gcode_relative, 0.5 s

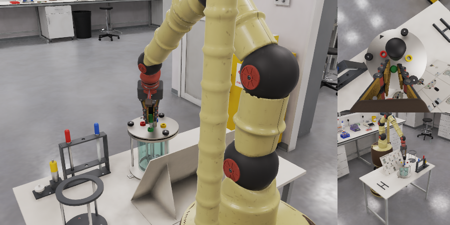R 608 -93 274, 35 -22 -91, -57 -82 -2, 18. Base. Camera -361 530 810, 74 -54 -41, -59 -81 1

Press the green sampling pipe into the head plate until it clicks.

G91 G1 X-0.1 Y0.1 Z-12.3 A0.0 B0.0 C0.0 S0.0
